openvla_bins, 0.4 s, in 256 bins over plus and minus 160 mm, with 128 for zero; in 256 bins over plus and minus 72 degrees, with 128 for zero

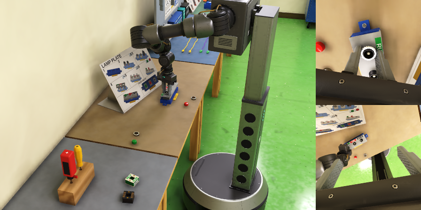R 54 -567 2209, 0 86 52, 53 -44 72, 110. L 52 -76 2250, 1 86 51, -74 -34 58, 29. Base. Camera 1166, 0 -85 -52

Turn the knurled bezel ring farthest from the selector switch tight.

128 128 128 128 128 128 255 128 128 128 128 138 134 0 128 128 128
